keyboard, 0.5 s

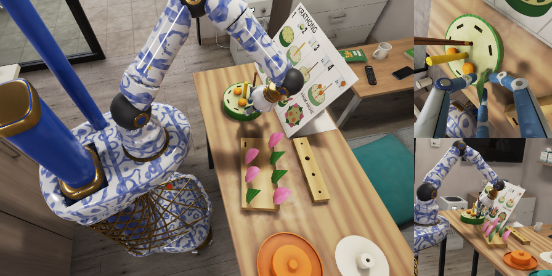R 134 716 593, -27 88 40, 20 45 -87, 26, tips 0 -21 147, 18 11 147, -18 10 147. Base. Camera 795, -4 84 54, 100 4 0

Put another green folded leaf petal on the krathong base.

> d11 r51 s40 k3 e6 j1
